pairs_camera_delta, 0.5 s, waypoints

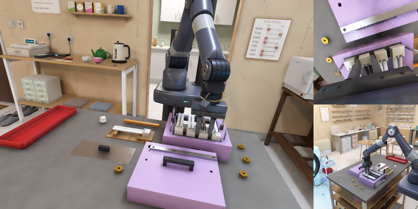R 169 100 636, -7 91 40, -98 -14 15, 30. Base. Camera 1290, 6 -92 -39

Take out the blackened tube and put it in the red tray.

position x=+1 y=-7 z=-3 grip=-16
